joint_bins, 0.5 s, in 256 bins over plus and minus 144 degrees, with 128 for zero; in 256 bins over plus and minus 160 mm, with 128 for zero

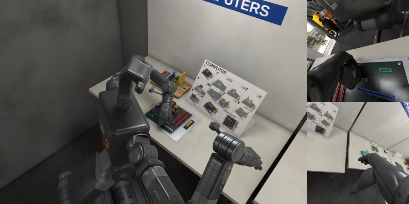R joints 147 86 -83 107 97 -108 22, 340 -445 334, 0 0 -100, 100 0 0, 96, tips 15 -12 123, 21 106 124, 4 106 125, -13 107 122, -28 104 102. L joints 86 53 -86 128 111 -67 -56, 282 107 16, 0 0 -100, 57 82 0, 0, tips 18 -38 106, 19 -56 107, 6 -43 74, -10 -40 66, -21 -39 59. Torso joints 204. Base. Camera -128 -767 1110, 27 67 -69, 93 -37 1

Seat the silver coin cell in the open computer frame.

128 128 128 128 128 128 128 255 128 128 128 128 128 128 128 128 128 128 128 128 128 128 128 128 128 128 129 128 128 129 1 127 128 128 128 127 129 128 128 128 128 128 128 128 128 128 128 128 128 128
